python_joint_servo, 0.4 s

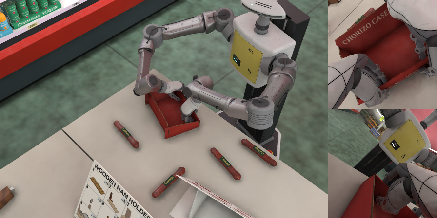R joints 75 39 -78 79 -43 99 56, 471 -50 25, -28 23 -93, -95 8 31, 10, tips 17 39 132, 25 64 134, 6 66 134, -11 68 130. L joints 96 54 -90 114 -95 67 -104, 486 76 27, -37 -1 -93, -92 10 37, 12, tips 16 -36 132, 24 -63 134, 6 -65 132, -11 -63 130. Torso joints 603. Base. Camera 1235 1050 1512, -33 -55 -76, -86 51 0
right.servo_j([1.302, 0.678, -1.365, 1.386, -0.746, 1.720, 0.985])
right.gripper.move(0.010)
right.move_thumb(0.017, 0.039, 0.132)
right.move_index(0.025, 0.064, 0.134)
right.move_middle(0.006, 0.066, 0.134)
right.move_ring(-0.011, 0.068, 0.130)
left.servo_j([1.672, 0.948, -1.573, 1.982, -1.662, 1.173, -1.814])
left.gripper.move(0.012)
left.move_thumb(0.016, -0.036, 0.132)
left.move_index(0.024, -0.063, 0.134)
left.move_middle(0.006, -0.065, 0.132)
left.move_ring(-0.011, -0.063, 0.130)
torso.move(0.603)
base.move(0.000, 0.000, 0.000)

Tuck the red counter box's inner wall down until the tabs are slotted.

right.servo_j([1.302, 0.678, -1.365, 1.387, -0.745, 1.719, 0.987])
right.gripper.move(0.000)
right.move_thumb(0.018, 0.066, 0.121)
right.move_index(0.023, 0.047, 0.127)
right.move_middle(0.006, 0.056, 0.130)
right.move_ring(-0.011, 0.065, 0.129)
left.servo_j([1.670, 0.944, -1.576, 1.977, -1.659, 1.177, -1.812])
left.gripper.move(0.000)
left.move_thumb(0.015, -0.063, 0.123)
left.move_index(0.023, -0.046, 0.128)
left.move_middle(0.006, -0.058, 0.132)
left.move_ring(-0.011, -0.059, 0.128)
